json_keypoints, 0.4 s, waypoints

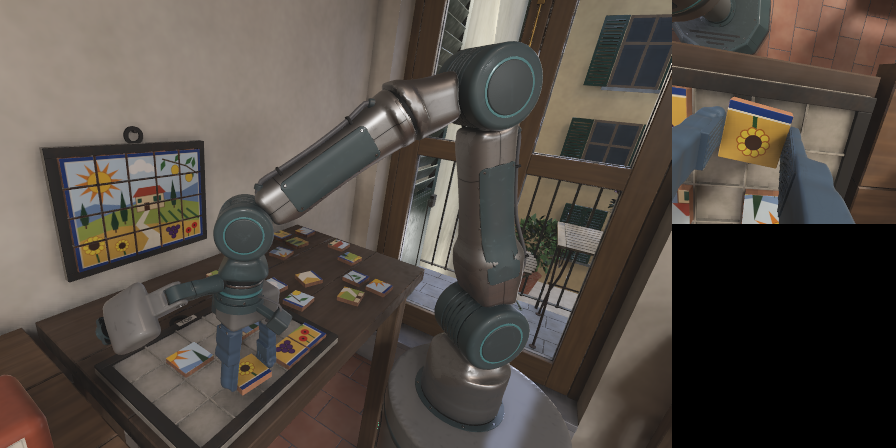R 337 316 913, 2 8 -100, 19 98 8, 55. Base. Camera 27 610 1332, 44 -83 -35, -86 -50 10
{"arm": {"points": [334.3, 306.7, 1032.7, 329.7, 279.4, 910.1, 343.7, 352.4, 916.0]}, "base": [0.0, 0.0, 0.000]}

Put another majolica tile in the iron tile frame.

{"arm": {"points": [332.8, 325.2, 1027.9, 331.1, 302.2, 905.2, 335.0, 370.6, 911.6]}, "base": [0.2, 0.1, 0.000]}
